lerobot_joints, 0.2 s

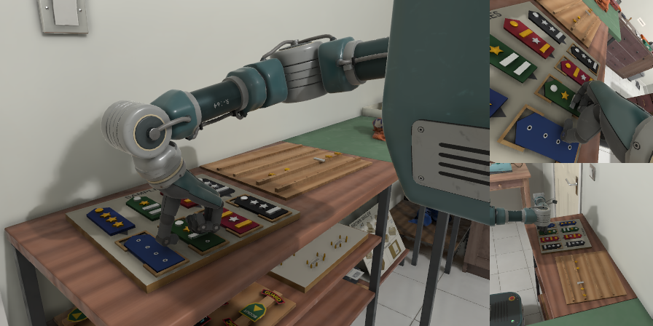R joints 80 -2 -100 87 -99 110 1, 424 102 867, 1 12 -99, 0 -99 -12, 22, tips 16 20 107, 18 70 102, 7 43 74, -10 40 66, -22 39 60. Torso joints 689. Base. Camera -37 399 1175, 70 -65 -30, -68 -73 -1
{"j1.pos": 80.4, "j2.pos": -2.3, "j3.pos": -99.7, "j4.pos": 87.0, "j5.pos": -99.3, "j6.pos": 110.3, "j7.pos": 1.0, "grip.pos": 23, "thumb_x.pos": 16.3, "thumb_y.pos": 20.2, "thumb_z.pos": 106.8, "index_x.pos": 17.6, "index_y.pos": 70.3, "index_z.pos": 102.1, "middle_x.pos": 6.6, "middle_y.pos": 43.4, "middle_z.pos": 74.4, "ring_x.pos": -9.7, "ring_y.pos": 40.0, "ring_z.pos": 65.6, "little_x.pos": -21.6, "little_y.pos": 39.3, "little_z.pos": 59.7, "t1.pos": 689.1, "forward.pos": 0.0, "left.pos": 0.0, "turn_left.pos": 0.0}

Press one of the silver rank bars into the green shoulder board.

{"j1.pos": 79.4, "j2.pos": -2.3, "j3.pos": -100.3, "j4.pos": 86.4, "j5.pos": -100.1, "j6.pos": 108.6, "j7.pos": 0.4, "grip.pos": 24, "thumb_x.pos": 16.2, "thumb_y.pos": 20.3, "thumb_z.pos": 106.8, "index_x.pos": 16.3, "index_y.pos": 74.0, "index_z.pos": 109.3, "middle_x.pos": 6.7, "middle_y.pos": 43.5, "middle_z.pos": 73.6, "ring_x.pos": -9.7, "ring_y.pos": 40.0, "ring_z.pos": 65.8, "little_x.pos": -21.5, "little_y.pos": 39.3, "little_z.pos": 59.8, "t1.pos": 687.9, "forward.pos": 0.0, "left.pos": 0.0, "turn_left.pos": 0.0}
